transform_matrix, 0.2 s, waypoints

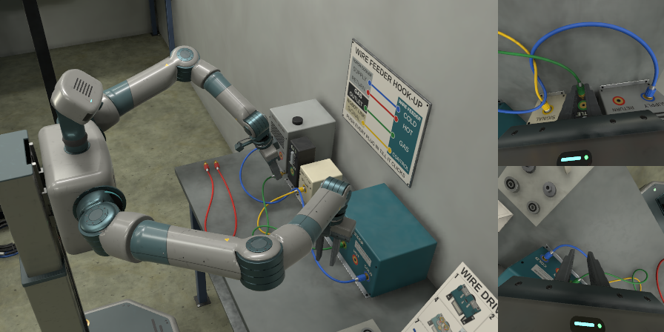R 659 -363 139, 0 0 -100, -66 76 0, 32. L 716 117 66, 33 0 -94, -1 100 0, 18. Base. Camera 51 -1278 1364, 29 72 -63, 93 -37 0
right matrix: -0.755 -0.655 0.001 0.659 -0.655 0.755 -0.001 -0.363 0.000 -0.001 -1.000 0.139; gripper: 0.032
left matrix: -0.943 -0.006 0.333 0.716 -0.005 1.000 0.004 0.117 -0.333 0.002 -0.943 0.066; gripper: 0.018
base: 0.000 0.000 0.000

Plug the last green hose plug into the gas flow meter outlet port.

right matrix: -0.755 -0.656 0.001 0.659 -0.656 0.755 -0.001 -0.363 0.000 -0.001 -1.000 0.139
left matrix: -0.942 -0.014 0.335 0.716 -0.012 1.000 0.006 0.117 -0.335 0.002 -0.942 0.066; gripper: 0.000
